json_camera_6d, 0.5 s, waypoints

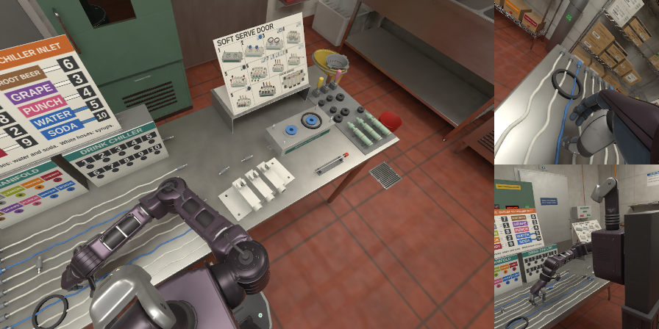R -500 367 739, -4 51 86, -96 23 -18, 24, tips 13 21 105, 20 58 105, 6 58 105, -9 34 55, -18 33 50. Base. Camera 1703, 4 -52 -86
{"arm": {"position": [-0.500, 0.367, 0.739], "rotation": [0.286, 0.830, -0.479, -0.958, 0.229, -0.175], "gripper": 0.024, "thumb": [0.013, 0.021, 0.105], "index": [0.020, 0.058, 0.105], "middle": [0.006, 0.058, 0.105], "ring": [-0.009, 0.034, 0.055], "little": [-0.018, 0.033, 0.050]}, "base": [0.000, 0.000, 0.000]}

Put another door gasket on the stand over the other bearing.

{"arm": {"position": [-0.500, 0.367, 0.739], "rotation": [0.286, 0.830, -0.479, -0.958, 0.229, -0.175], "gripper": 0.025, "thumb": [0.013, 0.021, 0.105], "index": [0.020, 0.058, 0.105], "middle": [0.006, 0.058, 0.105], "ring": [-0.009, 0.034, 0.055], "little": [-0.018, 0.033, 0.050]}, "base": [-0.010, 0.129, 0.001]}
